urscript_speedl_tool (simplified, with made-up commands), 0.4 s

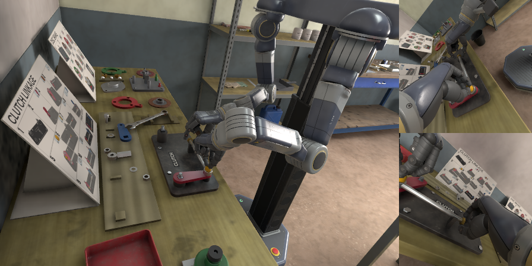R 39 482 754, -48 86 -19, -80 -52 -30, 13, tips 15 27 124, 15 67 125, 7 43 74, -9 41 65, -21 39 59. L 102 457 587, -1 100 2, 35 2 -94, 0, tips 15 -41 123, 24 -55 126, 6 -53 122, -10 -41 60, -22 -41 54. Base. Camera 527, 8 51 85, 99 -15 0

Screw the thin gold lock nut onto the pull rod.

right: speedl(in_tool([0.000, 0.001, 0.002, -0.16, -0.01, 0.02]), a=5)
right: rq_move(234)
right: set_thumb([0.000, 0.012, -0.002])
right: set_index([0.000, -0.012, 0.000])
right: set_middle([0.000, 0.000, 0.000])
right: set_ring([0.000, 0.000, 0.000])
right: set_little([0.000, 0.000, 0.000])
left: speedl(in_tool([0.000, 0.000, 0.000, 0.00, 0.00, 0.00]), a=5)
left: rq_move(254)
left: set_thumb([0.000, 0.000, 0.000])
left: set_index([0.000, 0.000, 0.000])
left: set_middle([0.000, 0.000, 0.000])
left: set_ring([0.000, 0.000, 0.000])
left: set_little([0.000, 0.000, 0.000])
set_base([0.000, 0.000, 0.000])
